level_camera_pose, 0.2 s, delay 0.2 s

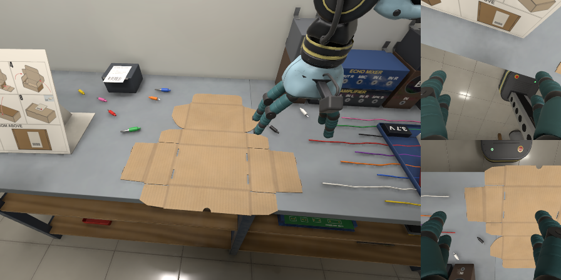R 160 277 276, 0 100 0, -100 0 7, 112, tips 19 -66 131, 19 66 131, -19 66 131, -19 -66 131. L -548 291 281, 7 100 2, 97 -7 24, 112, tips 19 66 131, 19 -66 131, -19 -66 131, -19 66 131. Base. Head 4 50. Camera 514, 0 76 64, 100 0 0
R540569319500600500400500507112t500500500i500500500m500500500r500500500 L363573320507600502597493524112t500500500i500500500m500500500r500500500 B500500500 E500500

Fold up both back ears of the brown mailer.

L369584320522597506562481576112
